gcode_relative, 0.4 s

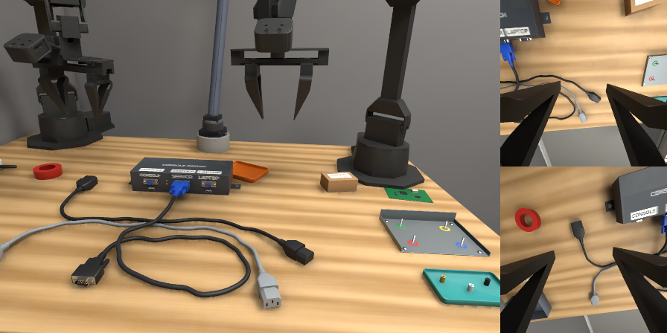R 348 -154 171, -2 -4 -100, 2 100 -4, 66. L 351 236 198, -1 4 -100, -4 100 4, 52. Camera 880 301 310, -91 -19 -37, -21 98 3

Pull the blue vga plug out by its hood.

T1 G91 G1 X-0.4 Y-1.4 Z-0.2
T2 G91 G1 X-3.9 Y-83.7 Z-35.4 A-0.2 B-1.4 C2.9 S52.0
